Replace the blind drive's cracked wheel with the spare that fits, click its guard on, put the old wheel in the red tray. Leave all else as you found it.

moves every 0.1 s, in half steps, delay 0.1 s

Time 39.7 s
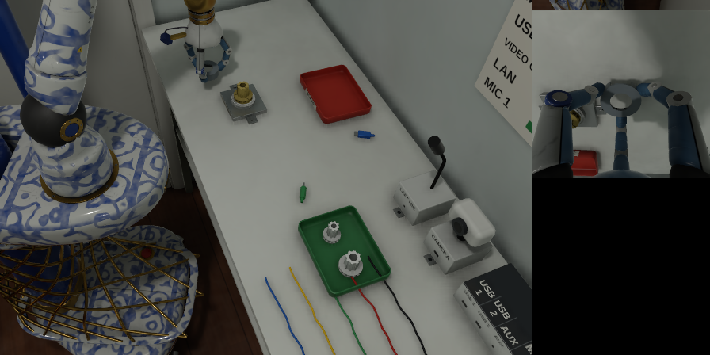C553 R467713493500600499516501599051t500466646i528517646m471517646e433595443

R501524499t500515495i481488492m520489492
R501510499t500505499i493496498m507496498
Rt500499500i501500500m499500500
R500500500t500499500i501501500m499501500
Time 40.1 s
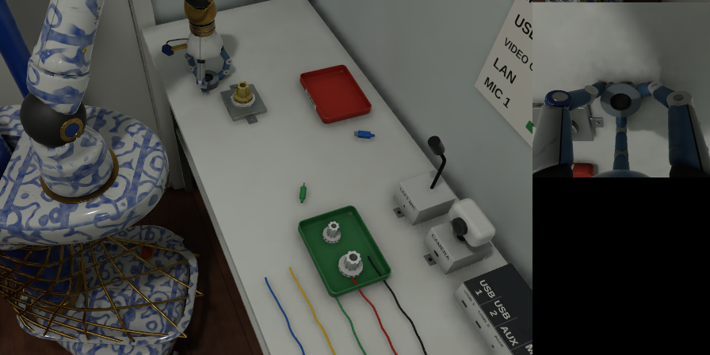C553 R467719493500600500516500599052t500465646i529517646m471517646e436597446

Rt500498500i501501500m499501500
Rt500498500i501501500m498501500
Ri501501500
hold
Ri502501500m499501500
Rt500499500i502501500m498501500
Ri502501501
Rt500499501
hold
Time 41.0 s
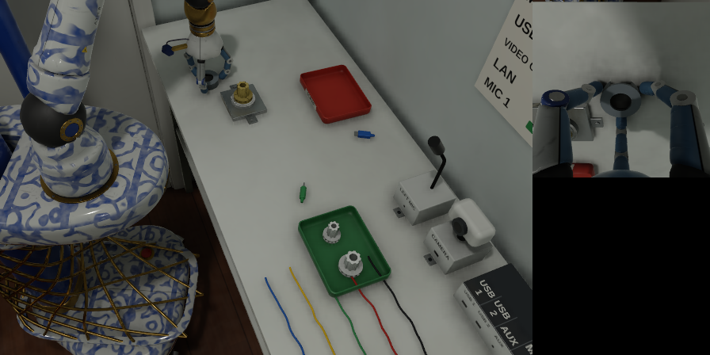C553 R467719493500600500516500599062t500461646i533520647m466520646e436597446

R500496500t500497501i503501500m497501501
R500478500t500497500
R500456500t500503500i497498500m502499501
R501434499t500510500i491495500m508496500
R506418494t500512500i489494500m511494500
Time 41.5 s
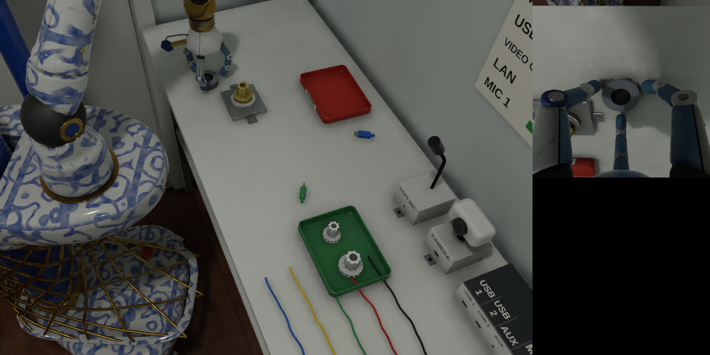C553 R467714493500600500516500599066t500459647i535520647m464520647e434596444

R522418482t500502499i498499499m503498499
R540432467t500506499i493496498m508495498
R561460451t500504500i497498500m504498500
R571484441t500503499i496498499m504498499
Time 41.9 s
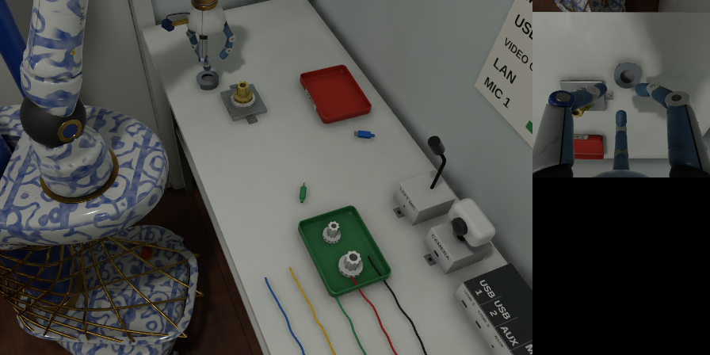C553 R470699490500600500516500599048t500468646i527516646m472516647e430590435

R574500438t500506498i492495497m508496497e520504489
R569510442t500501500i500499500m501500500e524506496
R549528459t500504499i496498499m504497499e527510502
R528542477t500498501i503502502m497502502e527514508
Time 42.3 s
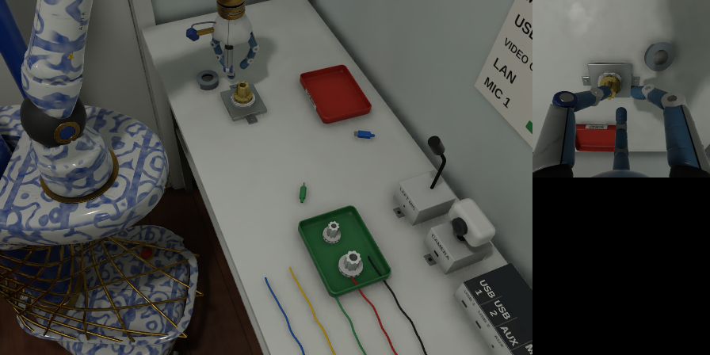C553 R486697476500600500516500599032t500475645i520512644m480512644e434591432

R510544490t500501500i498499500m502499500e519514512
R503536497t500498502i503502502m497502502
R499528499500500500500t500499501i502501501m498501501
R500522500
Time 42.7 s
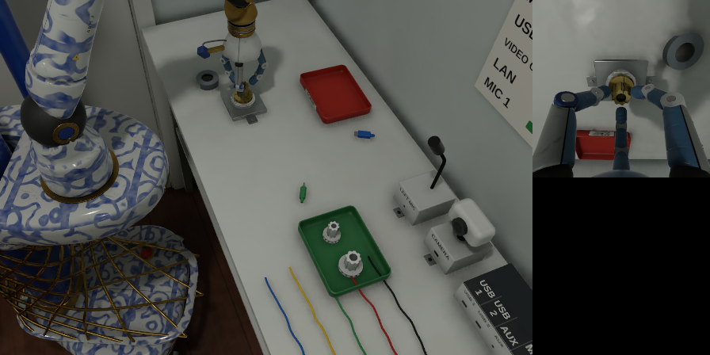C553 R490705473500600500516500599033t500474646i521512646m479512646e438594434

R500512500
hold
hold
Rt500503500i498499500m502498500
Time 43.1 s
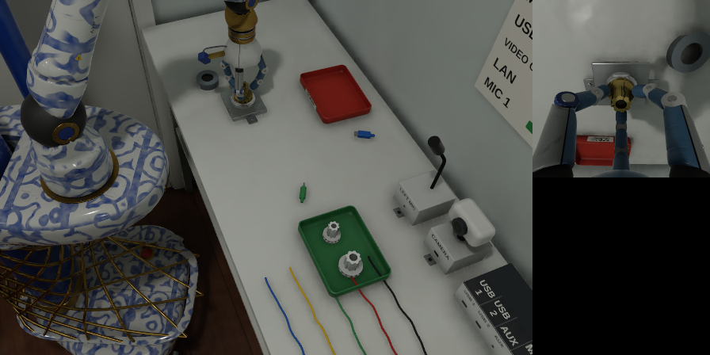C553 R490708473500600500516500599037t500473647i523513646m477513647e440595435

R500500500t500505500i496498500m504497500
Rt500505500
Rt500505500i496498500m505498500
Rt500505500i496498500m505498500
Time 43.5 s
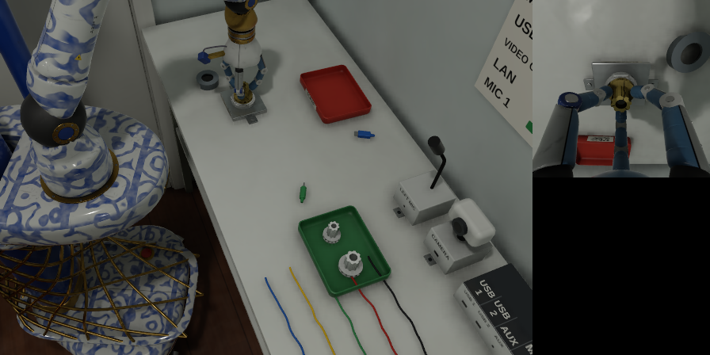C553 R490708473500600500516500599030t500478647i520512646m480511647e440595435

Rt500501500i496497500m501500500
Rt500502499i498499499m503498499
Rt500506497i493496496m508495496
Rt500509496i491495495m511493494
hold
Rm510494495
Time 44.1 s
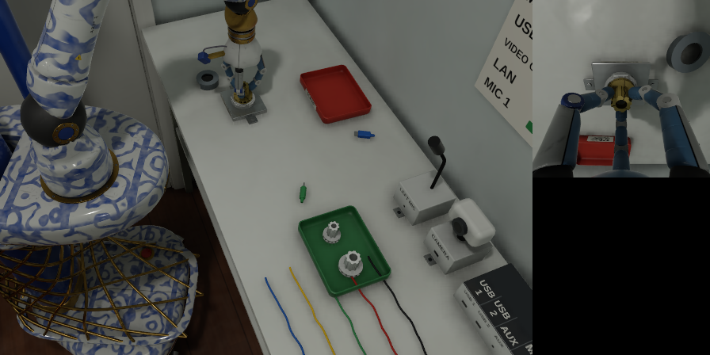C553 R490709473500600500516500599025t500480646i518510646m482510647e440595435

hold
hold
R500486500
R500470500
R500456500
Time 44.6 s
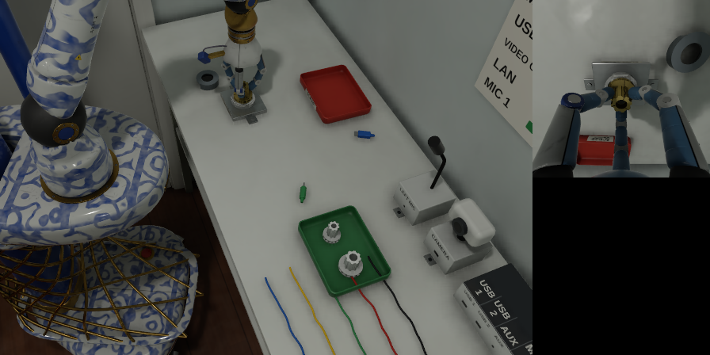C553 R490708473500600500516500599024t500480646i518510646m482510646e439594435

R503448500
R523448503
R548452507
R579474511t500509496i489494495m512493494
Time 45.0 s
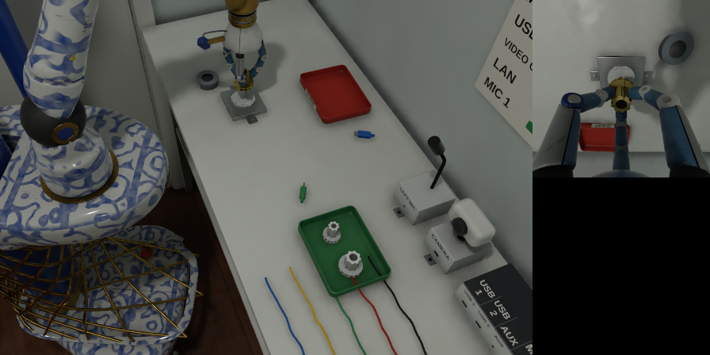C553 R492697473500600500516500599024t500480646i518510646m482510646e436592432

R601496514t500508497i491495496m510494496
R613508517t500509496i489494495m511493494
R614510516t500510496i488493494m513492494
R613510517t500511496i487493494m514492493
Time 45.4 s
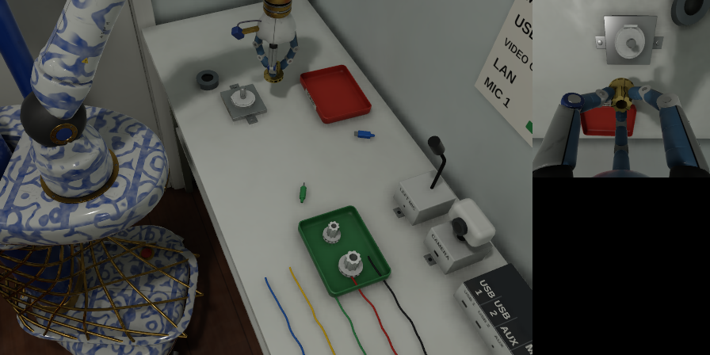C553 R512694476499600499516501599024t500480646i518510646m482510646e449600436

R611514516
R599530514
R582544511
R549546508
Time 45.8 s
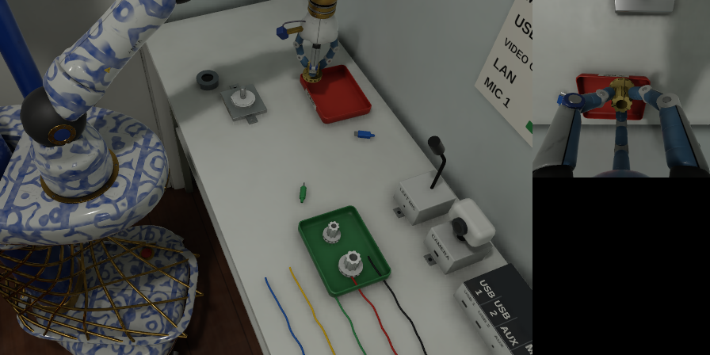C553 R535698479499600499516501599024t500481646i518510646m483510646e466618442

R521536505
R504518502
Rt500507497i491495496m509493496
R500500500501500499500
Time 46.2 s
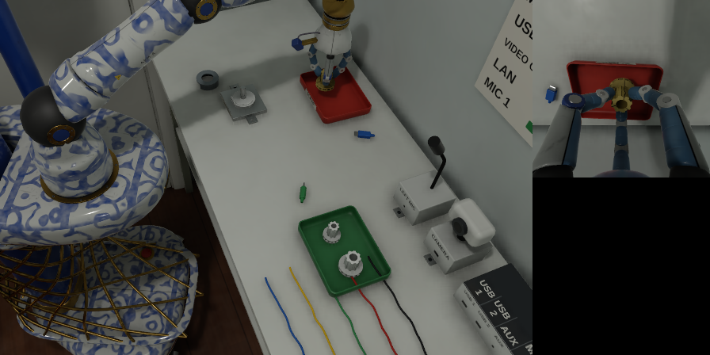C553 R541705480499600499516501599024t500481646i518510646m483510646e471627443

R500500500
hold
R500502500
R500508500
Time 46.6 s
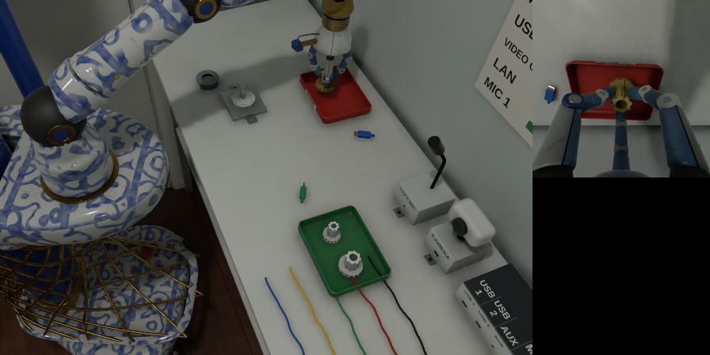C553 R541705480500600500516500599024t500481647i518510646m482510647e471626443

R500518497
R500528497
R499532499
R499528499
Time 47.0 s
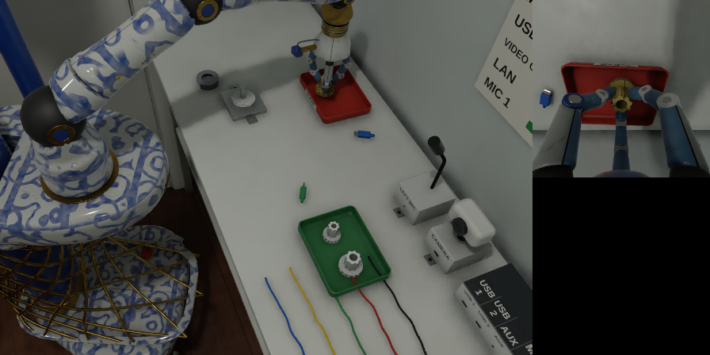C553 R541710480500600500516500599024t500481647i518510646m482510647e471627443

R500518500t500506497i493497497m508495496
R500508500t500502499i498499499m503498499
Rt500499500i501500500m499500500
Rt500499500i501500500m499501500
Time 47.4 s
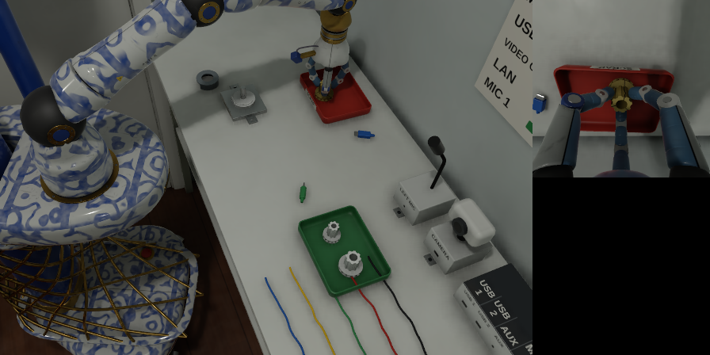C553 R541713480500600500516500599026t500480647i518511646m481511647e472629444

Rt500498500i502501500m498501500
Rt500498500i502501500m498501500
Rt500497500i503502500m497501500
Rt500497500i501501500m498501500
hold
hold
Ri501500500
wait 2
R500476500t500497500i503501500m498502500
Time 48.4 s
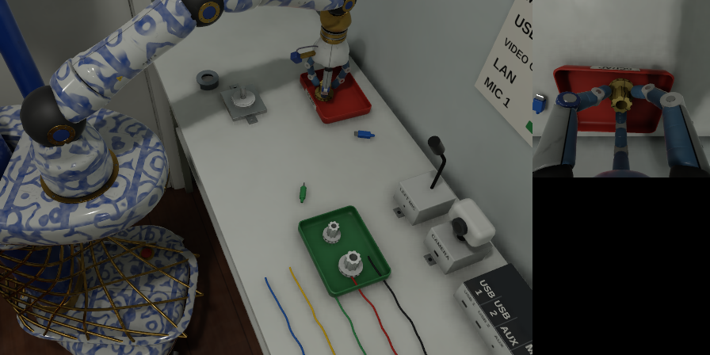C553 R541713480500600500516500599034t500475647i522513646m478512647e472629444

R500452497
R498432483i502501500
R494426462
R492448430e477444467
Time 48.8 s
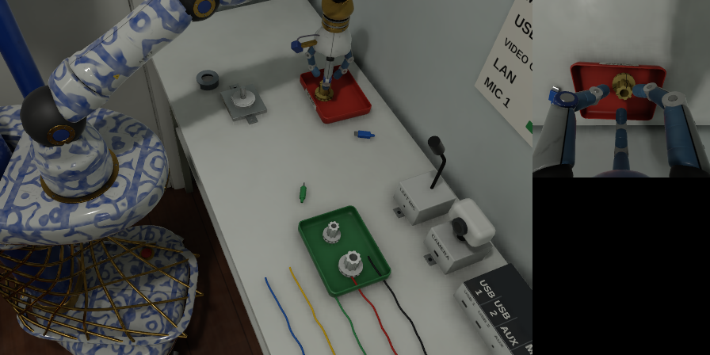C553 R541703478500600500516500599039t500472647i524513646m476514647e470625442

R488478403
R486494392
R485496388
R486498389
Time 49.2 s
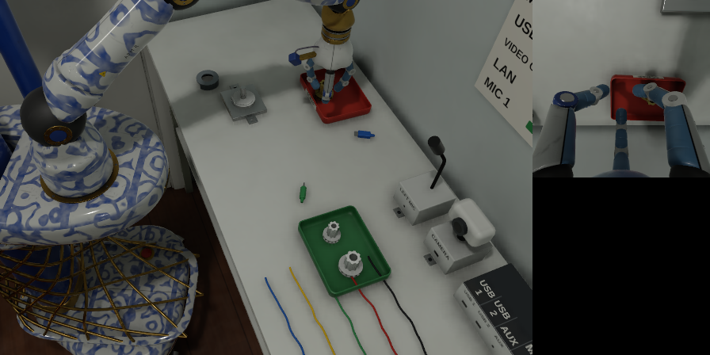C553 R538698457500600501516499599040t500472647i524514646m476514647e465612433

R485500391
R485500391
R485498391
R489500389
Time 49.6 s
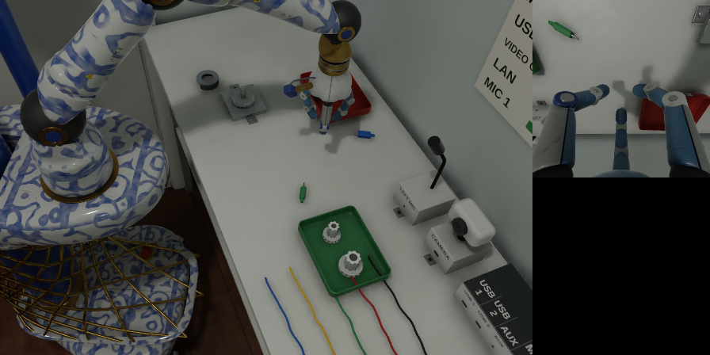C553 R535698433500600501516499599040t500472647i524514646m476514647e461605421

R493500391
R497500390
R500500390
R506500390
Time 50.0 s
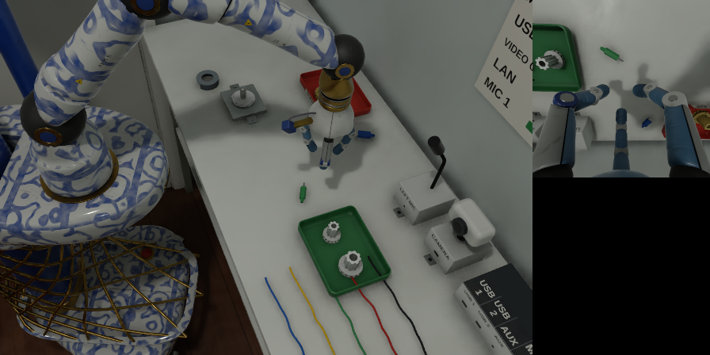C553 R533698409500600500516500599040t500472647i524514646m476514647e459602411

R513500391
R518500392
R524500392e524528461
R527502392e528534460
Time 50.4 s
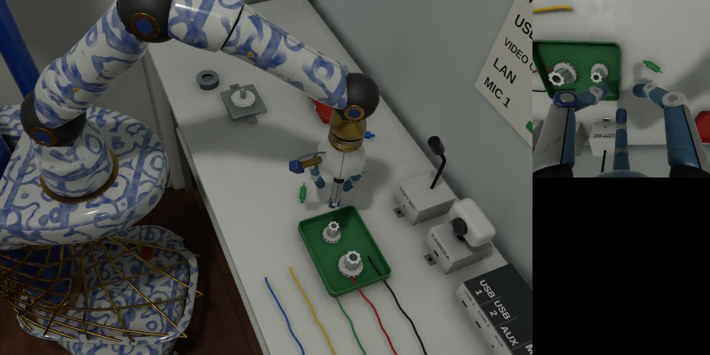C553 R536698386500600500516500599040t500472647i524514646m476514647e462604401

R527504395
R525510402
R524518414
R516526444
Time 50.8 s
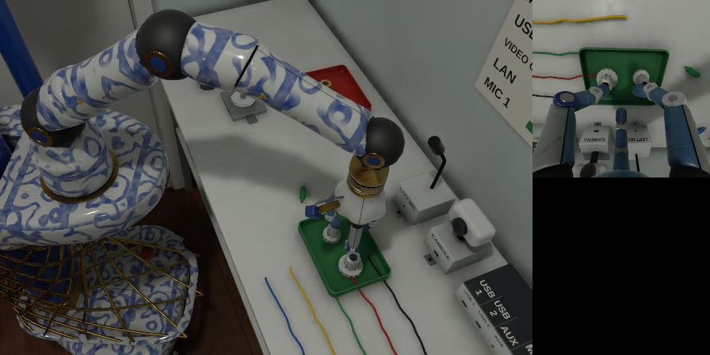C553 R542699364499600500516500599040t500472647i524514646m476514647e468613392

R506526475
R502516493
hold
hold
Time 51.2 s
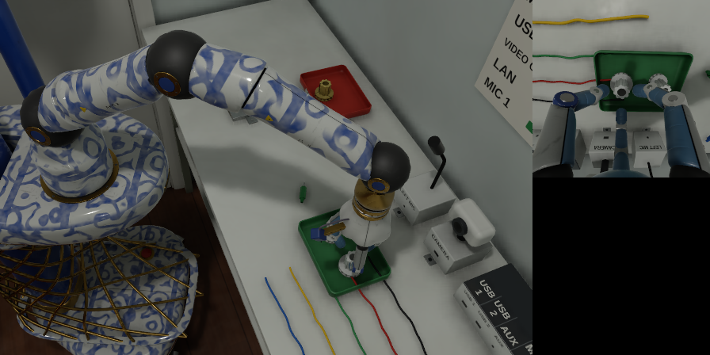C553 R543704358499600500516500599040t500472647i524514646m476514647e471618387

hold
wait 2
R503514503t500501500i499500500m501499500
R504528504
R503536503
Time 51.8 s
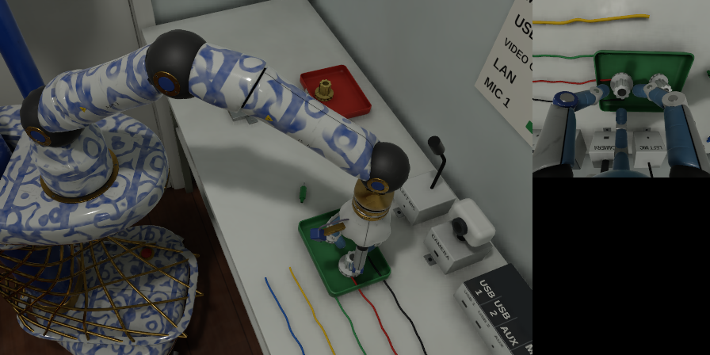C553 R543704359500600500516500599040t500472647i524514646m476514647e471619387

R501534501
R500528500
R499520501
R499510501
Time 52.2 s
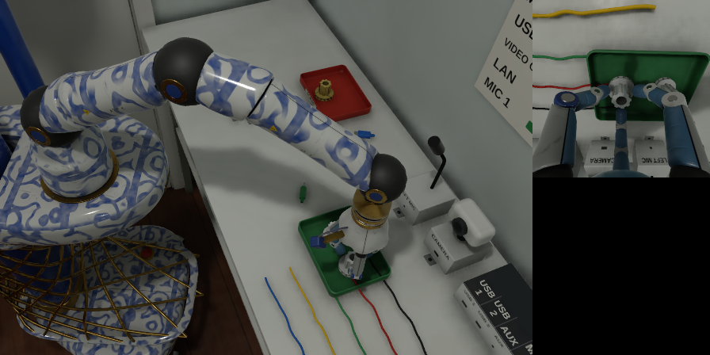C553 R544712359500600500516500599038t500473647i523514646m477513647e473621387

hold
R500500500
Rt500505500i496498500m505497500
hold
Rt500505500i496498500m505497500
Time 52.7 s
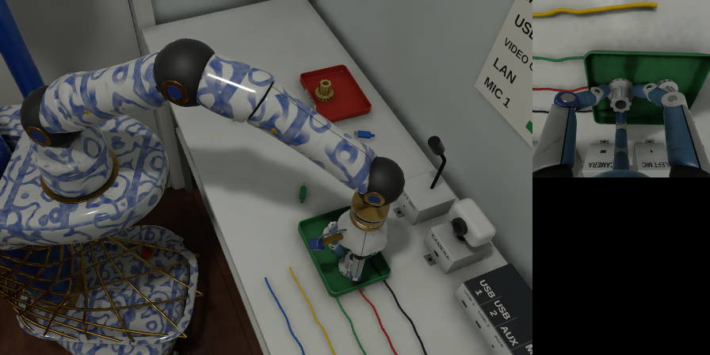C553 R544713359500600500516500599036t500474647i523513646m478513647e473622387

Rt500505500i496498500m505497499
Rt500505500i496498500m505497499
Rt500500499i496497500m501499500
Rt500503498i497498498m505497498
Rt500508497i492495496m510494495
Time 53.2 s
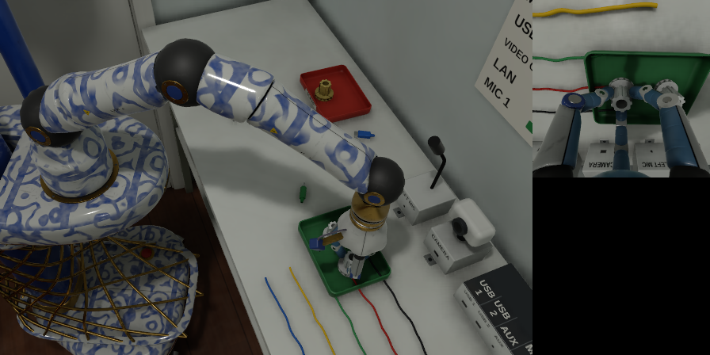C553 R544713359500600500516500599026t500479647i518511647m482511647e473622387

Rt500510496i491495495m511494494
hold
Rt500508497m510494495
hold
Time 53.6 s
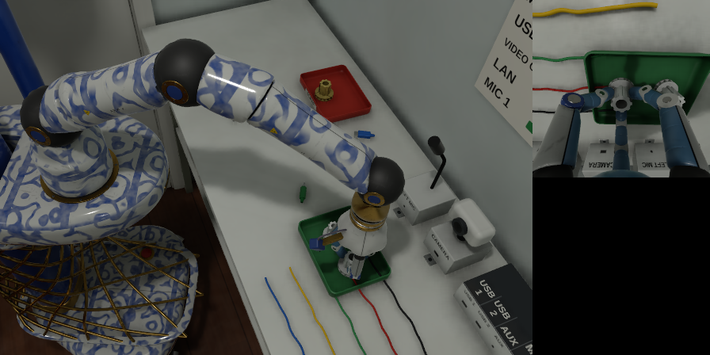C553 R544713359500600500516500599024t500480646i518511646m483510646e473622387

Rt500507497
hold
hold
R500486500
R500470500
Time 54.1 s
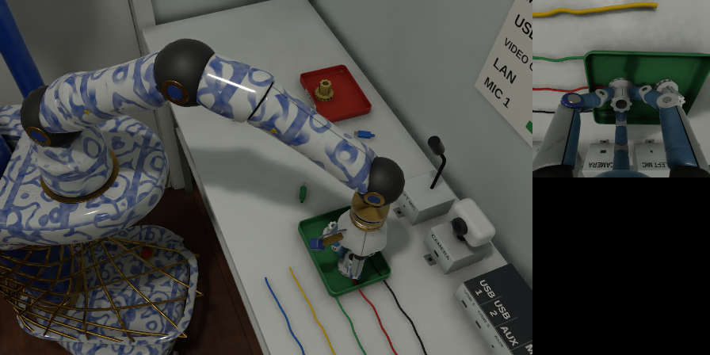C553 R544713359500600500516500599024t500480646i517511646m483510646e473622387

R499444501
R495426510
R482428536
R469442566t500509496i491493495m511493494
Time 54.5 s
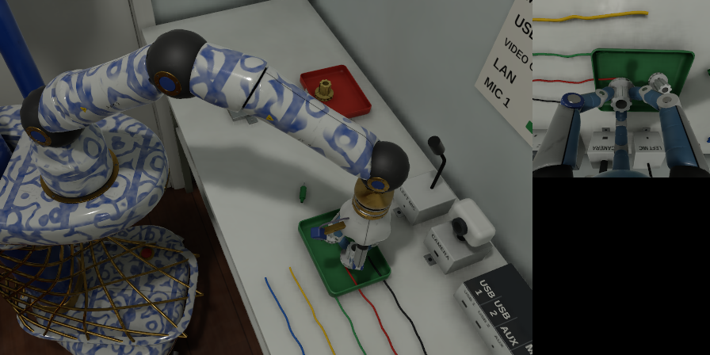C553 R543703360500600500516500599024t500480646i517511646m483510646e470617388

R460466585t500508497m510494495
R455488595t500509496i490493495m512493494
R452500598t500510495i489493494m513492493
R452500598t500511495i488492494m514492493
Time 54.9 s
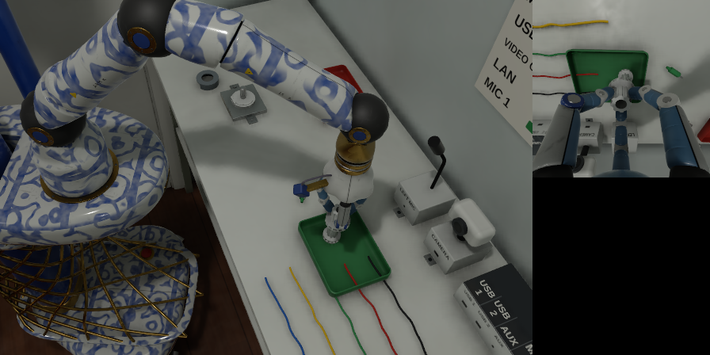C553 R535695377500600500516500599024t500480646i517510646m483510646e461605397

R454500596
R454500596
R454500596e463474543
R454498596
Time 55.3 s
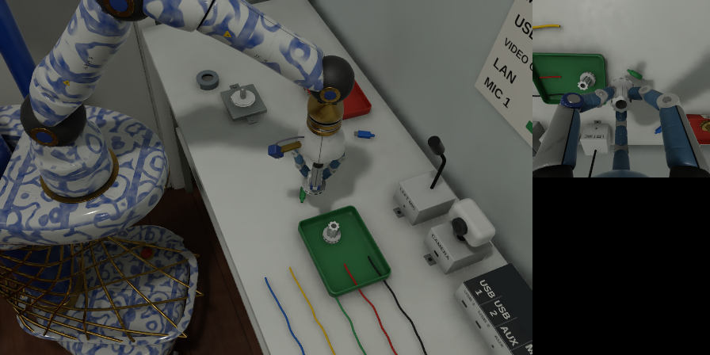C553 R526695398500600500516500599023t500480646i517510646m483510646e452597405

R455498598
R454500596
R454500596t500509497i490493495m511493495
R454500596t500508497i491494496m510494495
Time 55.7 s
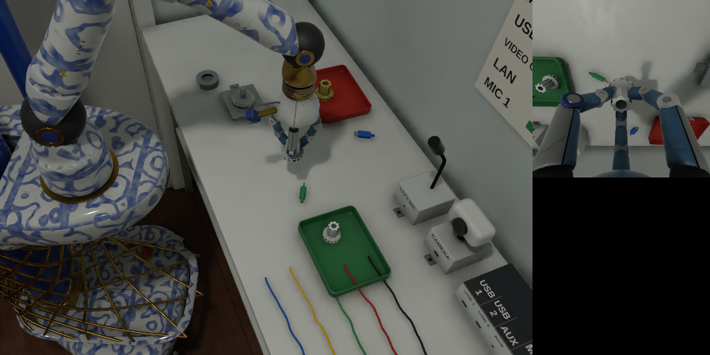C553 R516695419500600500516500599023t500480646i517510646m483510646e445593413

R454500596t500509496i490493495m511493494
R454500596t500511495i489493494m513493493
R454500596t500510496i490493495m512493495
R455500595t500510496i489492494m513493494
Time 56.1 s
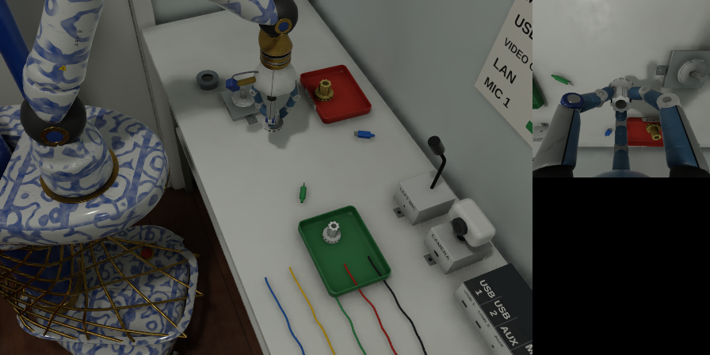C553 R506695440500600500516500599024t500480646i517510646m483509646e439590419

R454500596t500508497i492494496m509495496
R454500594
R455502589
R462506580m510494495
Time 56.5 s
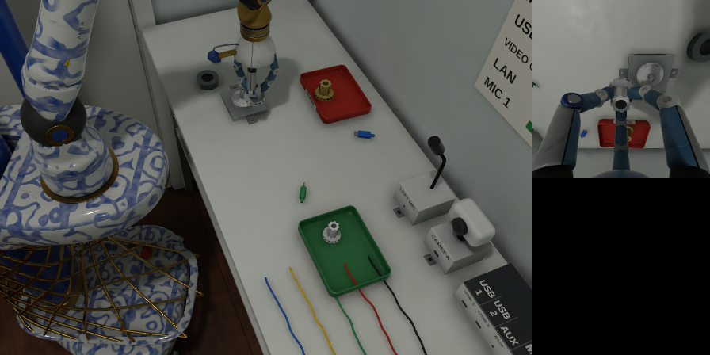C553 R496695461500600500516500599024t500480646i517510646m483510647e437590425

R476512553
R488516525
R494512508
hold
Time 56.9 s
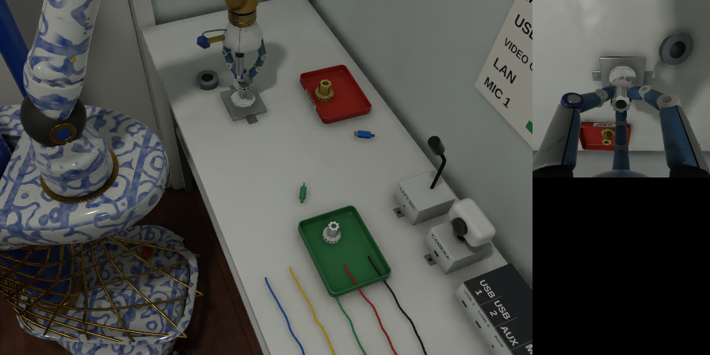C553 R490698473500600500516500599024t500480646i518510646m483509646e437592430

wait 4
R501498499
hold
hold
hold
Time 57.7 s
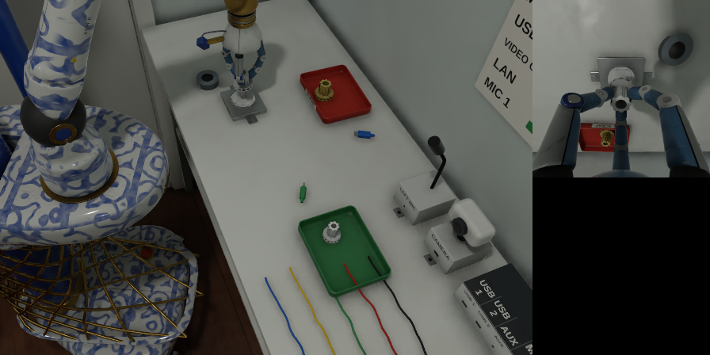C553 R490698473500600500516500599024t500480646i518510646m483509646e437592430

R500504500
R499510501
R499516501
R500522500
R500530500
